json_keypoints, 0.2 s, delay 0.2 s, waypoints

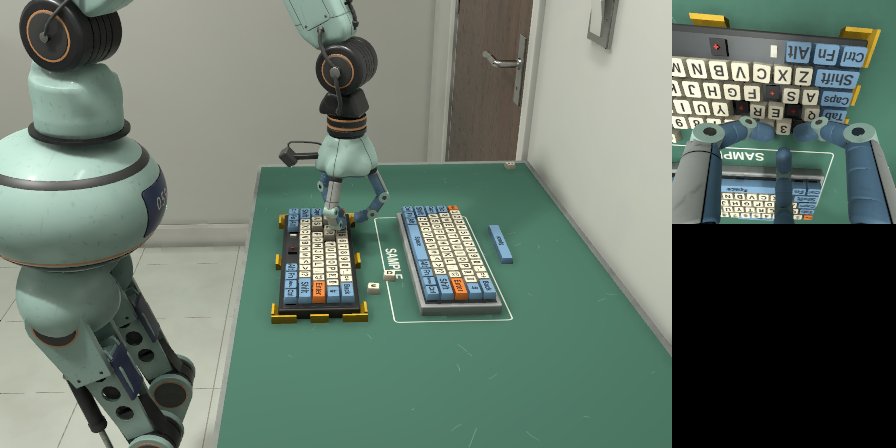R 429 -165 42, 0 0 -100, 44 90 0, 24, tips 0 -20 133, 17 10 133, -17 9 132. Base. Camera 380 -1203 540, 3 90 -43, 100 -3 0
{"arm": {"points": [429.7, -165.8, 162.1, 419.9, -185.1, 42.1, 439.0, -145.8, 42.2], "thumb": [0.0, -20.2, 132.7], "index": [17.2, 10.1, 132.9], "middle": [-16.8, 9.4, 132.3]}, "base": [0.0, 0.0, 0.000]}

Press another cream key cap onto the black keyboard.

{"arm": {"points": [424.0, -167.2, 162.1, 418.9, -177.2, 42.1, 428.8, -156.6, 42.1], "thumb": [0.0, -10.3, 132.7], "index": [7.2, 4.1, 133.1], "middle": [-7.3, 4.1, 132.9]}, "base": [0.0, 0.4, 0.000]}
